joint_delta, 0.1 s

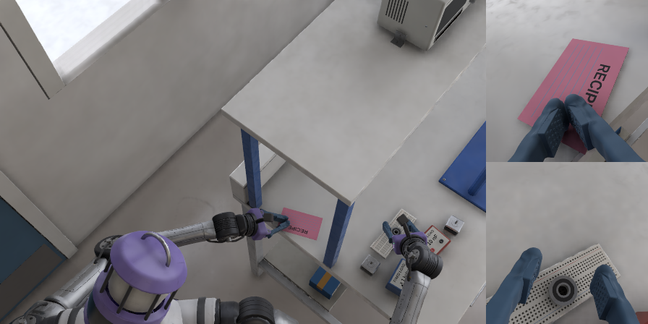R joints -46 52 60 94 -87 58 -39, 347 -690 66, 75 5 -67, 6 -100 0, 48. L joints 55 -21 -83 62 -136 33 10, 407 -365 19, 21 -83 -52, -97 -25 0, 0. Torso joints 167. Camera -209 -289 1549, 48 2 -88, -6 -100 -6

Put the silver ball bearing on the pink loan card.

R515503474464523507444500 L500500500499500500500501
